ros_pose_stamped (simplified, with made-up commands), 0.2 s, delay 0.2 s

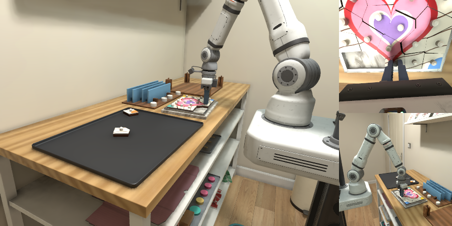R 412 -178 922, 0 0 -100, 15 -99 0, 11. Base. Camera 107 847 1200, 42 -85 -31, -89 -45 4
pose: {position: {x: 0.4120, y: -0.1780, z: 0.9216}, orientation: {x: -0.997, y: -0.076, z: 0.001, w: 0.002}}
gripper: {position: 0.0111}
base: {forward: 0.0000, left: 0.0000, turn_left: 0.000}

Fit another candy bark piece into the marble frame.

pose: {position: {x: 0.4120, y: -0.1780, z: 0.9217}, orientation: {x: -0.997, y: -0.076, z: 0.001, w: 0.002}}
gripper: {position: 0.0261}
base: {forward: -0.0001, left: 0.0000, turn_left: 0.000}
